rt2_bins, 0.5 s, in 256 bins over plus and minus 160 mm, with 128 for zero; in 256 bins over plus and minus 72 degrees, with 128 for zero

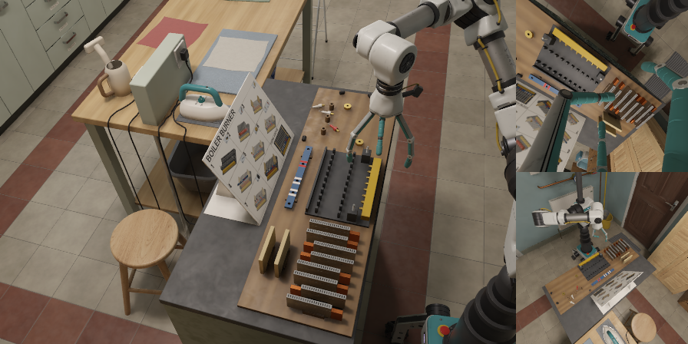R 411 -168 303, 0 0 -100, 0 100 0, 110, tips 0 20 187, 71 41 199, -71 41 200. Base. Camera 486 730 1202, 19 -64 -74, -98 -20 -7

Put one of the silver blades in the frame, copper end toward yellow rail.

0 128 128 128 128 128 128 66 128 148 110 128 128 128 128 128 128 128 128 128
